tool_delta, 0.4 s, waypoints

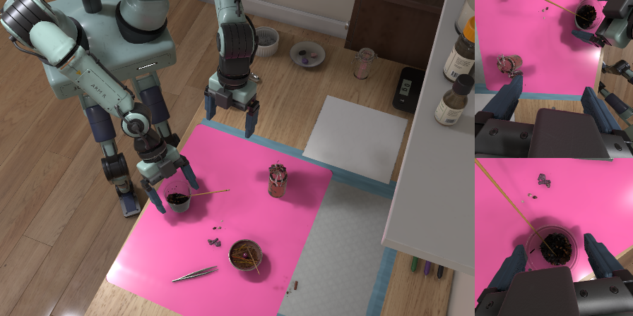R -153 1128 625, 35 84 -41, -76 0 -65, 91. L -21 960 726, -6 99 -16, -86 3 52, 94. Camera 1177, 0 84 55, 100 0 0

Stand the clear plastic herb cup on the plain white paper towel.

R470558409500500500500 L588556576513516447500
